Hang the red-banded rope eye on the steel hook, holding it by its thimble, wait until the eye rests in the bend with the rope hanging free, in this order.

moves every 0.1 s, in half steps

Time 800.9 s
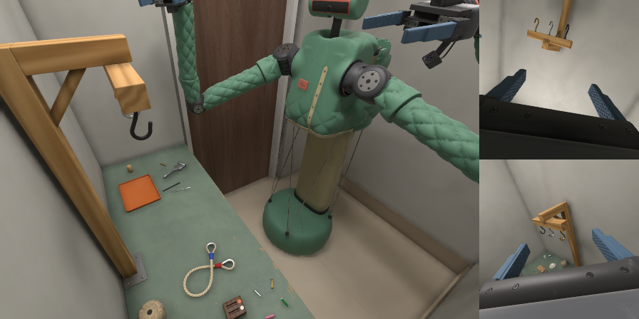C538 R433510475481507402402505519110e443629546 L566515366402512488512503401110e694607356

R502498504 L502498504
L497506503
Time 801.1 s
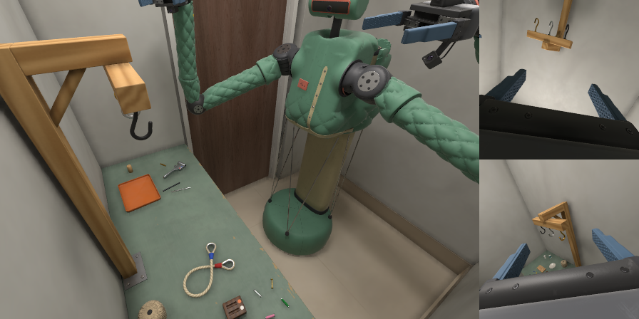C538 R433510475481507402402505519110e443629546 L566515366402512488512503401110e694607356

L490522502
L480546501500500497500
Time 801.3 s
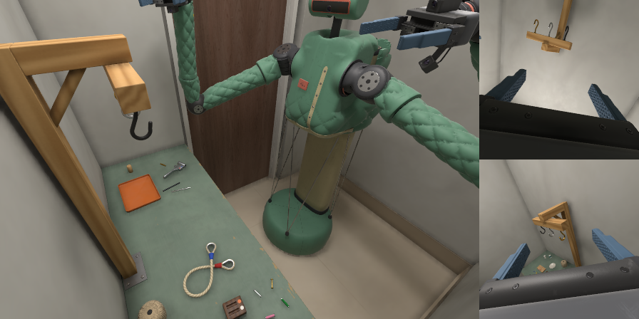C538 R433510475481507402402505519110e443629546 L564518366402513488512503401110e693609357

L472568498500500494500
L465584497500500489500
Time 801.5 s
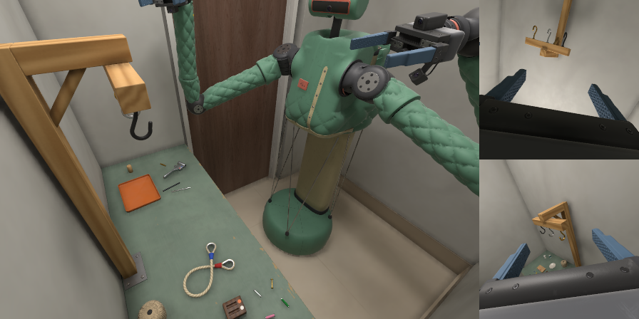C538 R433510475481507402402505519110e443629546 L561527365402515488512503401110e692614357

L460598496502500483500
L459602497502500480500
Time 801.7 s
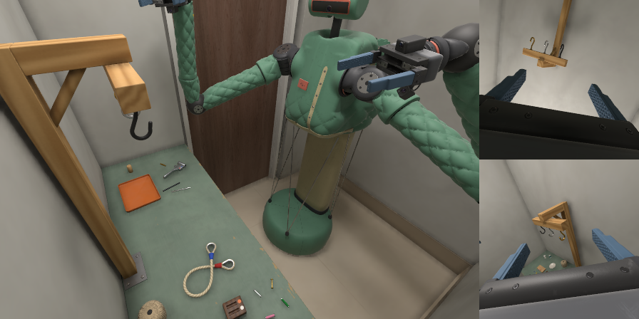C538 R433510475481507402402505519110e443629546 L556537364403522488513503401110e692618359

L459606497502500480500
L459606497501500479500
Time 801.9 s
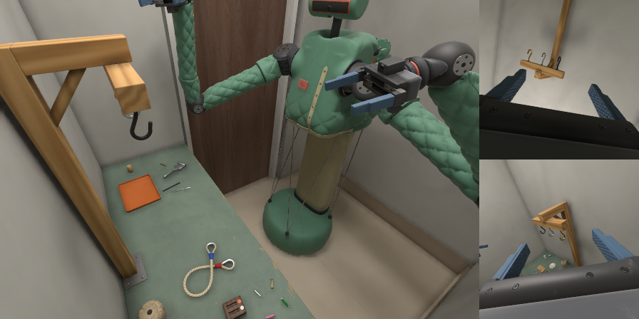C538 R433510475481507402402505519110e443629546 L552549364405529489513503401110e692621360

L459608494501500479500
L459606494502500477500
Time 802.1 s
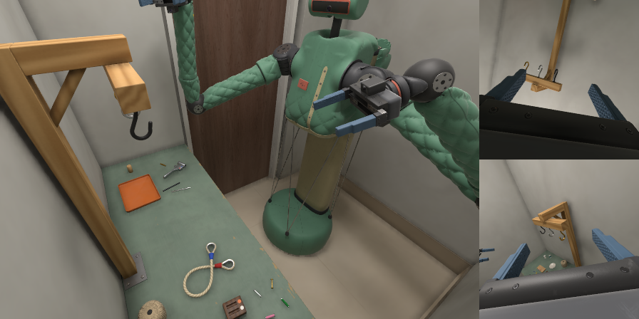C538 R433510475481507402402505519110e443629546 L547560363407536489513502401110e693622361

L459606494504500479500e510480498
L460604496501500479500e505478494
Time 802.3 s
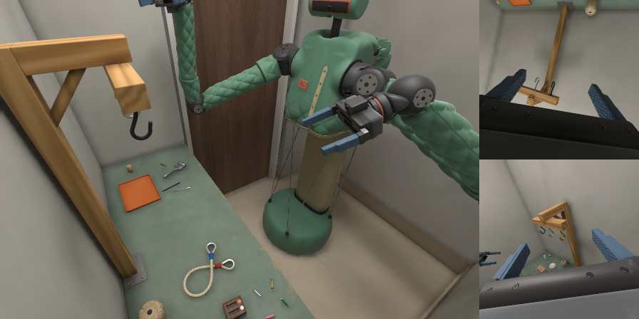C538 R433510475481507402402505519110e443629546 L542572362410543489513502401110e694620361

L463604496501500479500
L462606494501500479500
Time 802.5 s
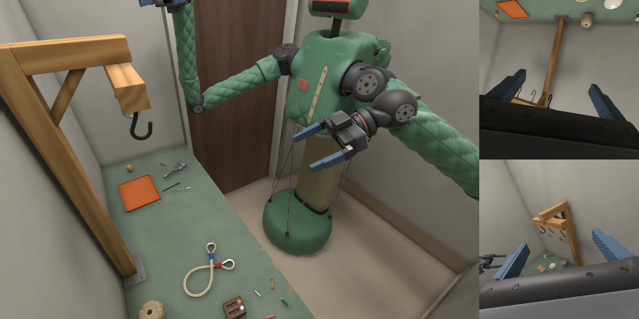C538 R433510475481507402402505519110e443629546 L538583361414550489513502401110e695619360

L459606494502500480491
L460604496502500480500
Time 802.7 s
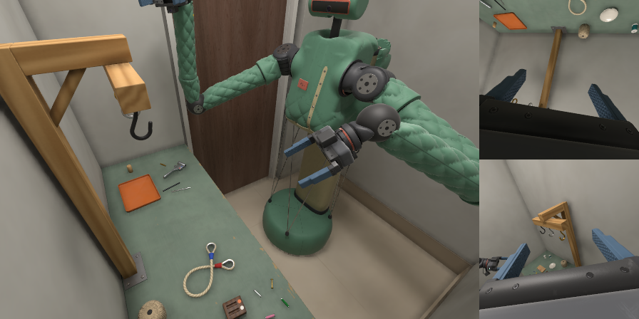C538 R433510475481507402402505519110e443629546 L534595360418556490513502401110e693619359

L460604496502500477481
L463602496502500477500
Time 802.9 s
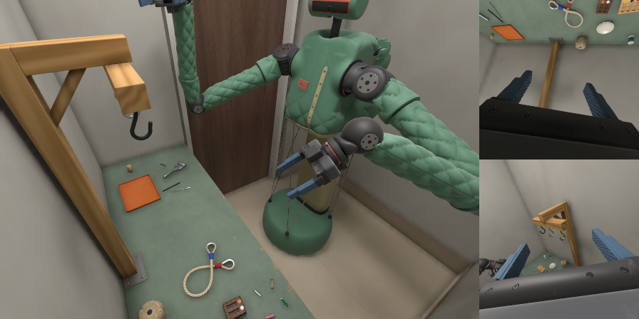C538 R433510475481507402402505519110e443629546 L529606359423563491513501401091e689621358

L460604496502500480490
L460606496502500480500
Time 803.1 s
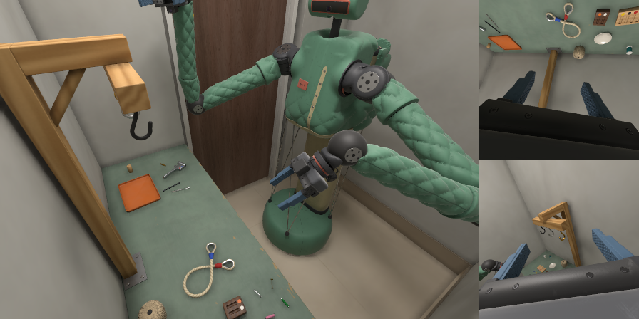C538 R433510475481507402402505519110e443629546 L526615358426567491513501401081e683626358

L460604496501500479492
L460602496501500479500
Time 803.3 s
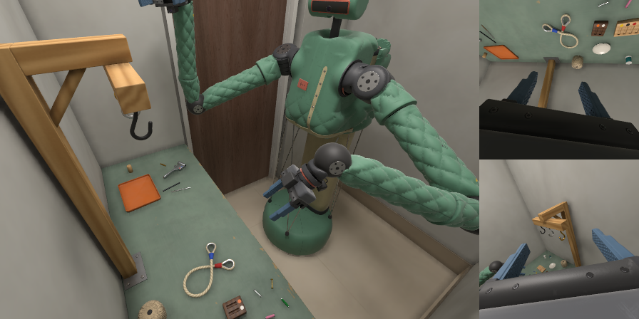C538 R433510475481507402402505519110e443629546 L521629357433574492513501401073e678631358

L460602496501500479500
L462604494502498480500
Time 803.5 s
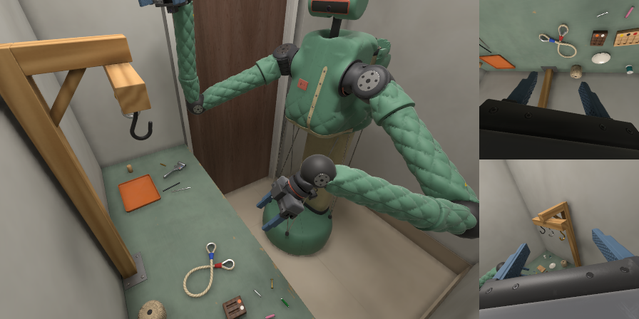C538 R433510475481507402402505519110e443629546 L517640356439579492513501401073e671636358

L462604494502498480500
L460606496501500479500
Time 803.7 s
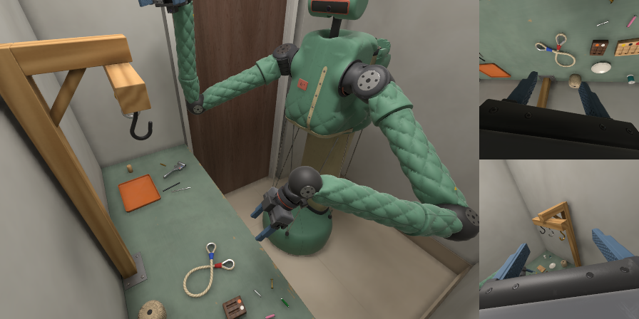C538 R433510475481507402402505519110e443629546 L512651355444583493513501401073e666640359

L459604497501500479500
L459602497502500480500
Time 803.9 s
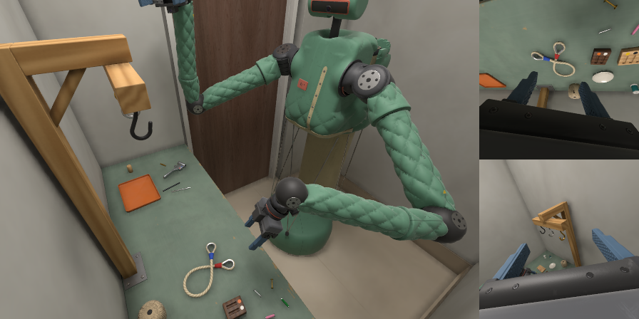C538 R433510475481507402402505519110e443629546 L508662355451587494513500401073e659645360

L460602496501500482500
L462594494501500487500
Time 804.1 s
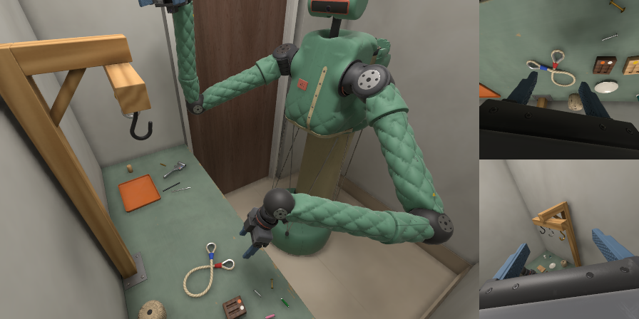C538 R433510475481507402402505519110e443629546 L503674354456590494513500401073e653649361

L465584497501500493500
L472566498e458538521
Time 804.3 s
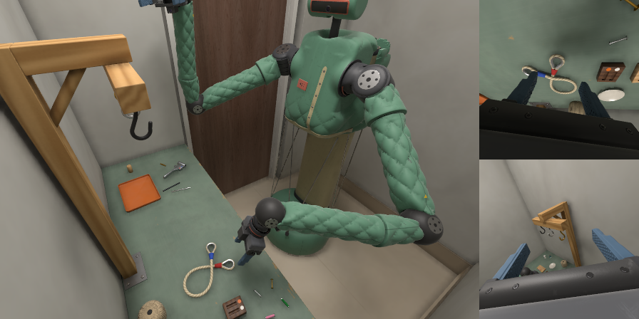C538 R433510475481507402402505519110e442629546 L500682353458591495513501401073e648652363

L479546499
L489524500
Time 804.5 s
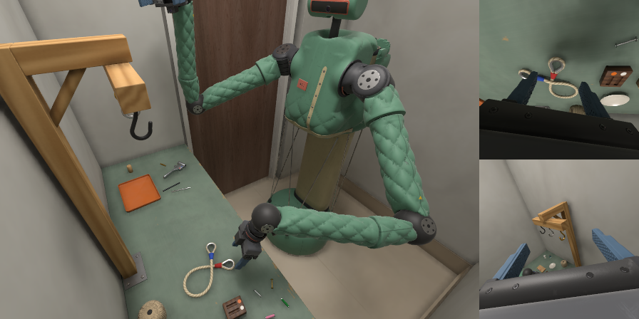C538 R433510475481507402402505519110e442629546 L498687353458591495513501401073e646655365

hold
L499498501
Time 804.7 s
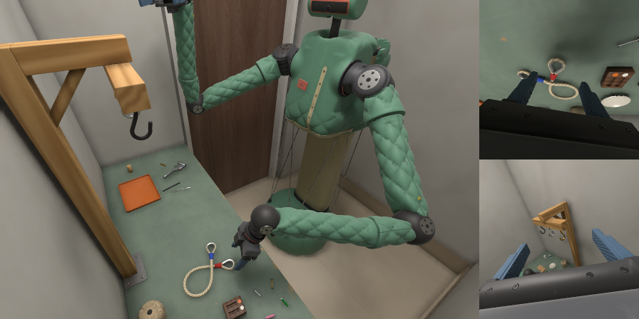C538 R433510475481507402402505519110e442629546 L497688353458591495513500401073e646656365

hold
L500496503
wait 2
L502492504
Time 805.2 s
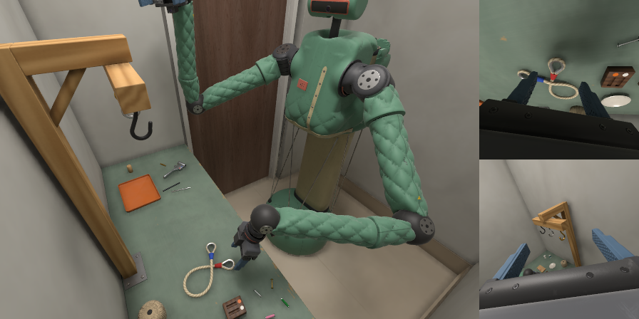C538 R433510475481507402402505519110e442629546 L497688353458591495513500401073e645656365

hold
hold
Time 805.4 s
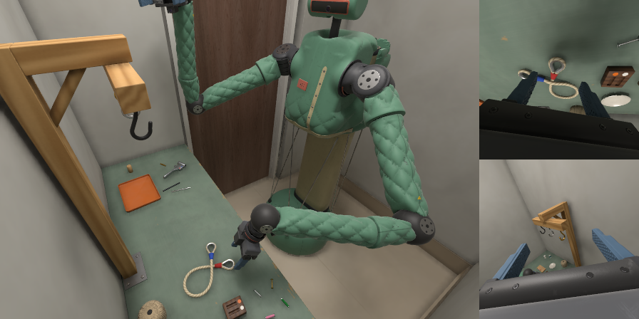C538 R433510475481507402402505519110e442629546 L497687353458591495513500401073e646656365

hold
L495512506499500499485
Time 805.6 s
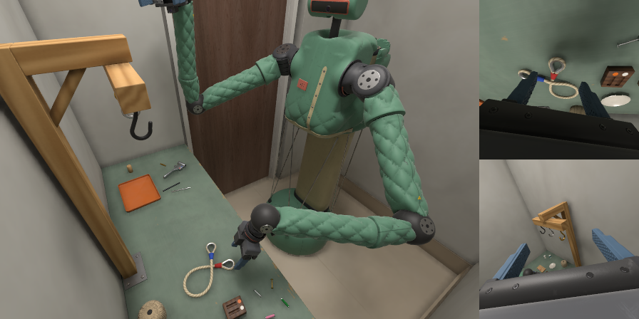C538 R433510475481507402402505519110e442629546 L498687353458591495513500401073e646656365

L489530506
L482546508499502499500
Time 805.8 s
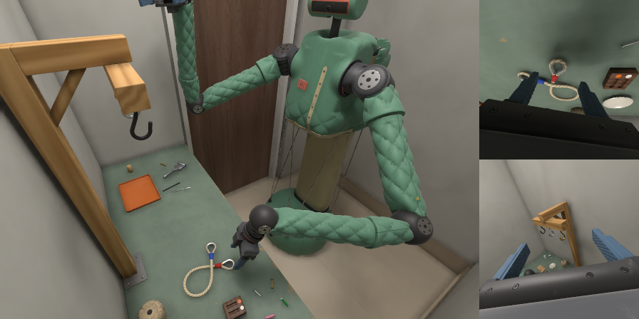C538 R433510475481507402402505519110e442629546 L496690354459591495513500401059e644657366

L479552505
L480546506500502500500
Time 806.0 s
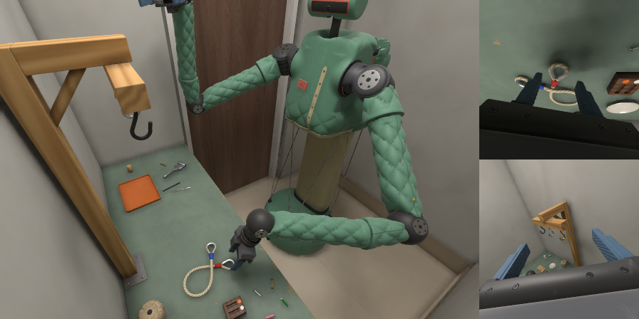C538 R433510475481507402402505519110e442629546 L494696354459591495512500401058e642659367

L485538505
L489524500
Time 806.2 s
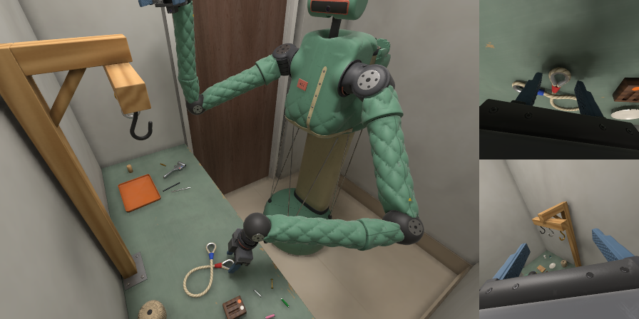C538 R433510475481507402402505519110e442629546 L492700355459591495512500401058e641661368

L492518500
L496508502
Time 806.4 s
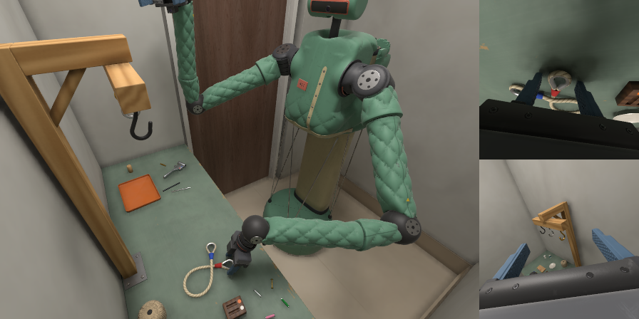C538 R433510475481507402402505519110e442629546 L491703354459591495512500401058e640662369

hold
hold
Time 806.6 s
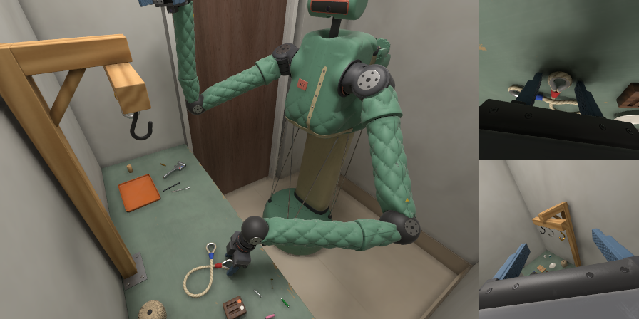C538 R433510475481507402402505519110e442629546 L491703354459591495512500401058e640662369

L501496501499500501460
L501496501499500501460
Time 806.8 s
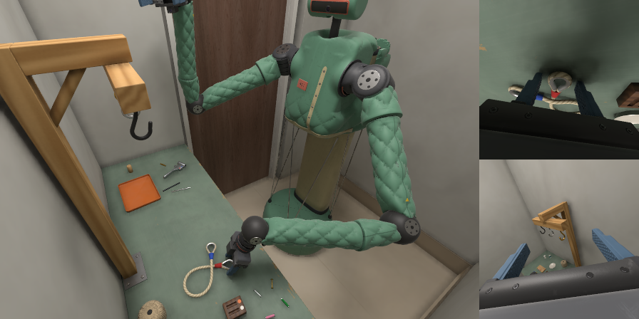C538 R433510475481507402402505519110e442629546 L491703354459591495512500401058e640662369

L501496501500500500460
L500496503500500500460
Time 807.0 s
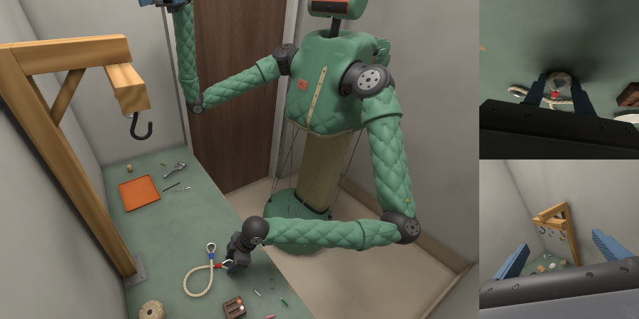C538 R433510475481507402402505519110e442629546 L491703354458591495512500401043e640662369

L500496503500500500490
L500496503500500500490
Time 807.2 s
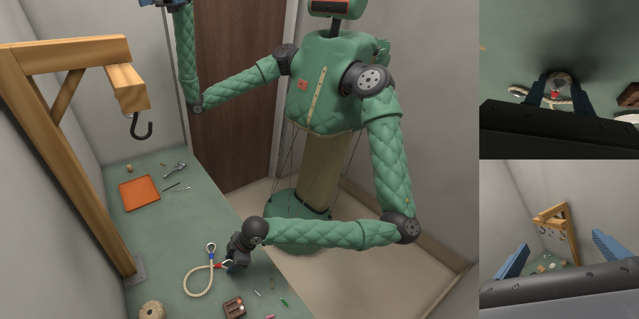C538 R433510475481507402402505519110e442629546 L491703355458591495511500401043e640662369

L501496501500500500490
hold
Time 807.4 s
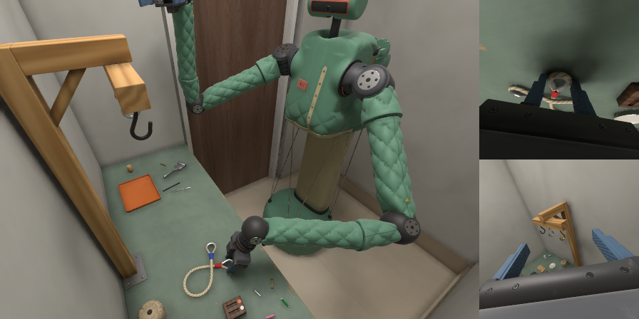C538 R433510475481507402402505519110e442629546 L491703355458591495511500401043e640662369

hold
hold
hold
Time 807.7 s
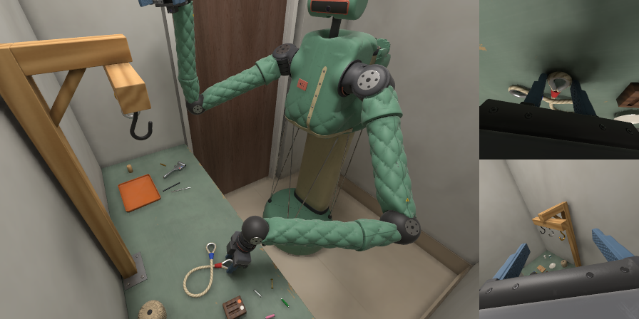C538 R433510475481507402402505519110e442629546 L491703354458591495511500401043e640662369

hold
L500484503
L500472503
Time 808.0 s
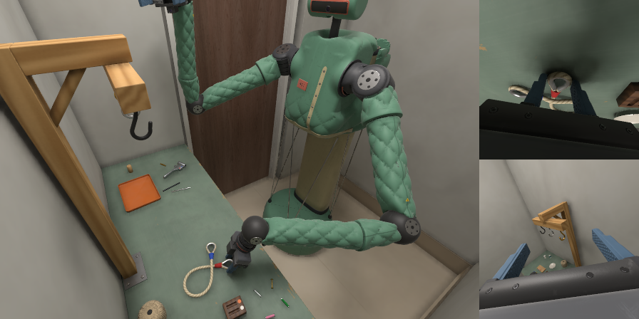C538 R433510475481507402402505519110e442629546 L491703355458591495511500401043e640662369

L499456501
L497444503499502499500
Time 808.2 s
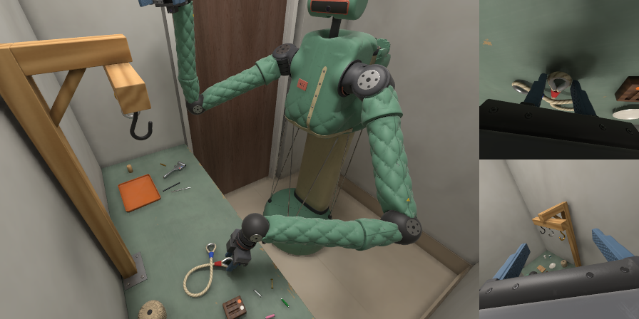C538 R433510475481507402402505519110e442629546 L491699355458591495512500401043e639660368

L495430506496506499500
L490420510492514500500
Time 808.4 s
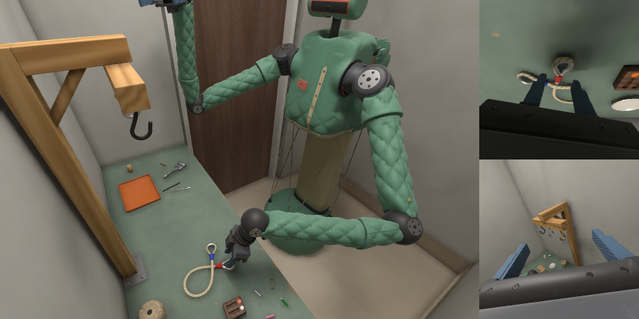C538 R433510475481507402402505519110e442629546 L490692355459591494510498400044e638658366

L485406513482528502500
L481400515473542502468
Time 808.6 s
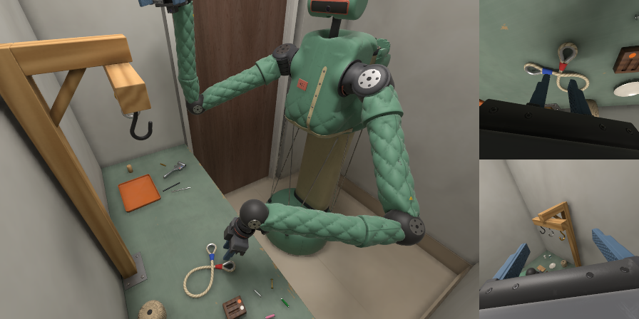C538 R433510475481507402402505519110e442629546 L489683356458590493501493400033e637654364

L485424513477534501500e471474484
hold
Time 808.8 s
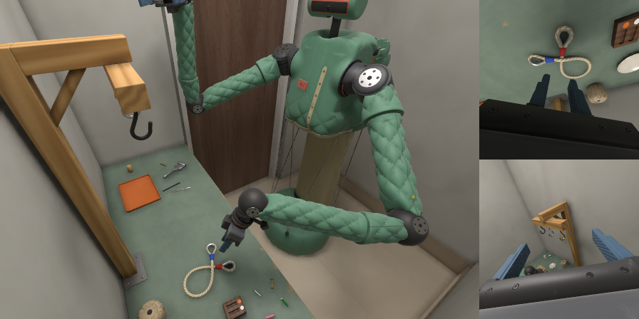C538 R433510475481507402402505519110e442629546 L487675357456589491489484402033e635650361

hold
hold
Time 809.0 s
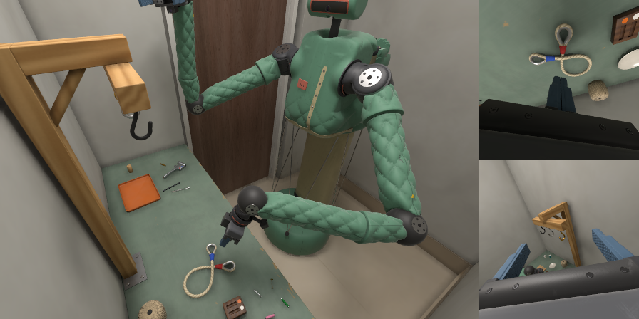C538 R433510475481507402402505519110e443629546 L487674357456589490486483402000e635651361

L506510500500500500540
L511526497503498500540
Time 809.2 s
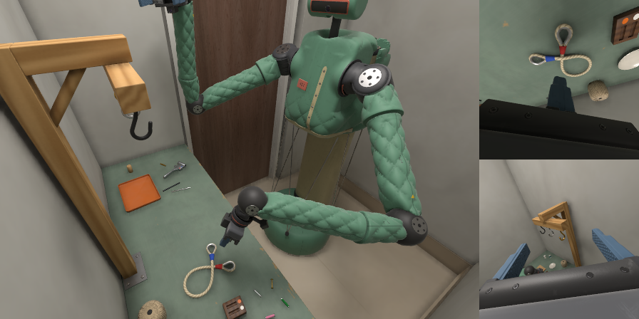C538 R433510475481507402402505519110e443629546 L487675357456589491486483402001e635651361

L515546492510490498540
L520560491514484497537
